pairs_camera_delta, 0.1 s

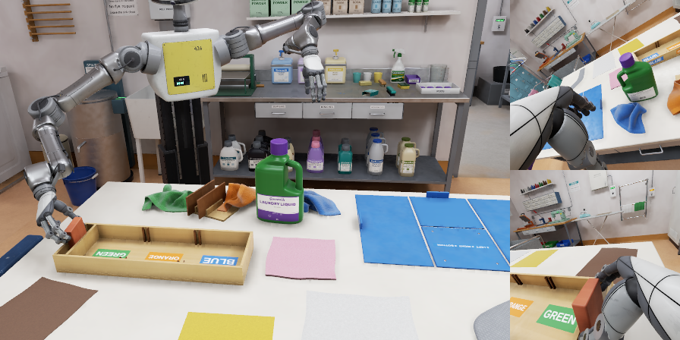R -556 185 1289, 73 67 16, -15 39 -91, 76, tips 11 5 134, 26 98 135, 7 97 135, -11 46 60. L 215 -290 1620, 4 92 40, -21 -38 90, 104, tips 9 10 133, 25 -112 135, 7 -113 135, -11 -113 131. Base. Camera 746, -4 -92 -40

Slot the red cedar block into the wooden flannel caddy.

R: position x=+0 y=-11 z=-6 grip=-1 thumb thumb_x=-1 thumb_y=+0 thumb_z=+0 index index_x=+0 index_y=+0 index_z=+0 middle middle_x=+0 middle_y=+1 middle_z=+0 ring ring_x=+0 ring_y=-1 ring_z=+1 | L: position x=+0 y=+0 z=+0 rotation rx=-0.1 ry=+0.0 rz=+0.0 middle middle_x=+0 middle_y=+0 middle_z=+0 | base forward=+0 left=+0 turn_left=+0.0
